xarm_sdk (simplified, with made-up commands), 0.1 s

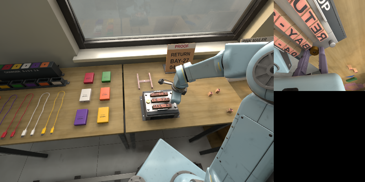R 389 275 84, 1 1 -100, 93 37 1, 26. Base. Camera -4 229 628, 45 35 -82, 62 -78 0
arm.set_servo_cartesian([389.1, 274.9, 83.8, 179.6, -0.2, 111.5])
arm.set_gripper_position(312)
base.move(0.0, 0.0, 0.0)

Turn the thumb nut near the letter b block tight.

arm.set_servo_cartesian([385.5, 280.0, 83.9, 179.6, 0.1, 138.6])
base.move(-0.2, 0.1, 0.0)
